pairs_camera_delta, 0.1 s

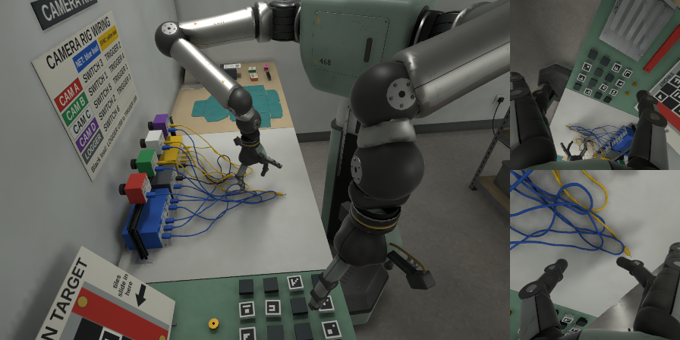R -3 31 1060, 7 77 64, 76 -46 47, 75, tips 0 -53 145, 23 102 129, 0 40 143, -23 102 130. L 162 180 493, 5 79 62, -90 30 -32, 126, tips 0 76 145, 23 -101 131, 0 -74 146, -23 -103 129. Base. Camera 791, -5 -78 -62

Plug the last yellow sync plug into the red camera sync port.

R: position x=+22 y=+3 z=+12 rotation rx=+0.0 ry=-6.7 rz=-6.1 grip=-17 thumb thumb_x=+0 thumb_y=+9 thumb_z=-3 index index_x=+0 index_y=+0 index_z=+0 middle middle_x=+0 middle_y=-10 middle_z=-12 ring ring_x=+0 ring_y=+0 ring_z=+0 | L: position x=+0 y=+0 z=+0 grip=-1 thumb thumb_x=+0 thumb_y=+0 thumb_z=+0 index index_x=+0 index_y=-2 index_z=-1 middle middle_x=+0 middle_y=+0 middle_z=+0 ring ring_x=+0 ring_y=+0 ring_z=+0 | base forward=+0 left=+0 turn_left=+0.0
